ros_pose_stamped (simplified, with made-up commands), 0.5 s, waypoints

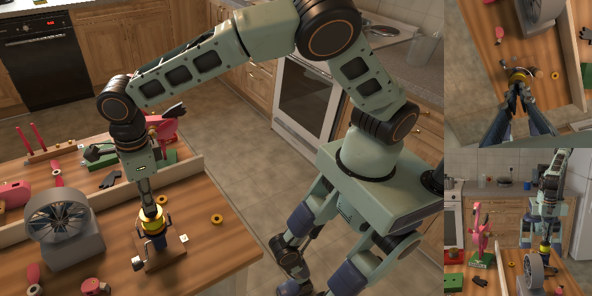R 588 -98 209, 0 1 -100, 6 -100 -1, 9. Base. Camera 592 390 761, -28 -71 -65, -93 38 -1
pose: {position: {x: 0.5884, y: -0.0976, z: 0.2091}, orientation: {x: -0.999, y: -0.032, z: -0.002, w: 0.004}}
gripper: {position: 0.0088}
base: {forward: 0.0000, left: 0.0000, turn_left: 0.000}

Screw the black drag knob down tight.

pose: {position: {x: 0.5884, y: -0.0978, z: 0.2091}, orientation: {x: -1.000, y: -0.016, z: -0.003, w: 0.003}}
gripper: {position: 0.0000}
